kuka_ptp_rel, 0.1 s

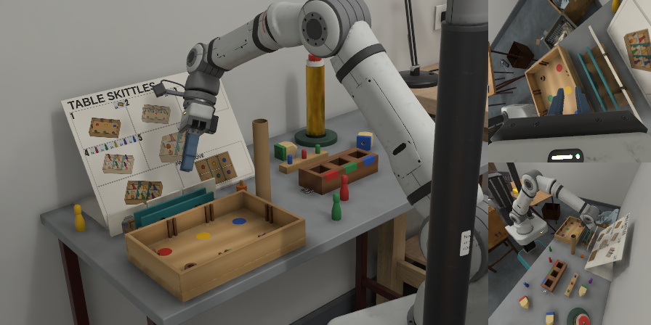R joints -20 36 77 30 83 -70, 560 296 150, -38 39 -84, 90 -6 -44, 22. Torso joints 381. Camera -613 614 641, 87 -33 -38, -37 -93 -5

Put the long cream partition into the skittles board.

PTP_REL {A1 -0.56, A2 0.40, A3 -0.42, A4 -1.01, A5 -3.52, A6 -4.69}
